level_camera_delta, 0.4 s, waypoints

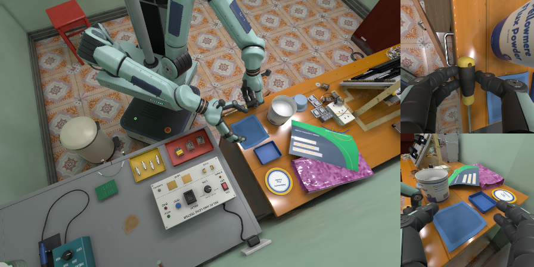R 178 791 404, 89 40 -20, -22 0 -98, 116, tips 0 -70 177, 15 68 178, -15 68 178. L 260 871 568, 20 96 -21, 40 -27 -87, 27, tips 0 25 176, 15 -25 178, -15 -25 178. Camera 896, 0 91 41, 100 0 0

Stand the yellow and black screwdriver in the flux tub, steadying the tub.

R500500500500500500499t500501500i500500500m500500500 L499495501500500500484t500465482i500529488m500529488
